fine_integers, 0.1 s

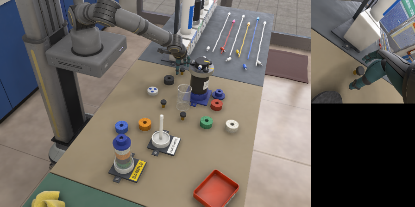R 488 135 34, 2 -1 -100, 22 98 -1, 74, tips 12 -4 104, 18 83 106, 3 83 105. Base. Camera 777 -1001 830, -26 70 -66, 93 36 1
48836,13468,3414,3382,31045,-116,7418,1247,-413,10446,1770,8267,10560,301,8263,10547,0,0,0

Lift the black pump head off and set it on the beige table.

49552,12686,6214,4022,30652,117,7412,1263,-373,10434,1733,8221,10544,308,8217,10543,4,5,-1
